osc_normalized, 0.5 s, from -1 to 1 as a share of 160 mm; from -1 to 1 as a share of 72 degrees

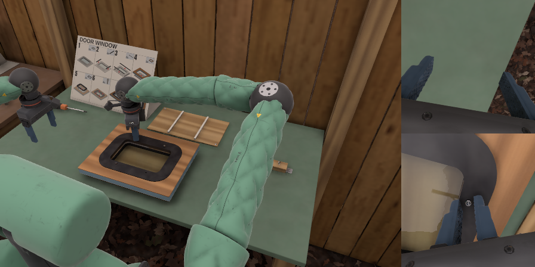R 723 79 72, 1 0 -100, 96 27 1, 17. L 642 396 122, 0 0 -100, -98 22 0, 88. Base. Camera -175 -299 870, 76 11 -64, 14 -99 1

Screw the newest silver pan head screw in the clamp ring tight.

[-0.002, -0.001, 0.002, -0.009, 0.003, 0.796, 1.00, 0.000, -0.001, 0.000, 0.000, 0.000, 0.000, -0.60, 0.000, 0.000, 0.000]
